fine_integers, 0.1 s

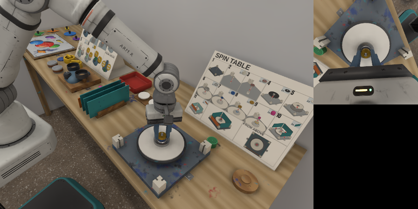R 355 -473 940, 0 0 -100, -71 70 0, 29. Base. Camera -61 -725 1443, 66 44 -61, 58 -81 4
35453,-47291,93996,12136,-28940,-40,2884,0,0,0

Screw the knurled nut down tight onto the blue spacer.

35457,-47212,93984,3825,-31155,-54,0,10,-2,0
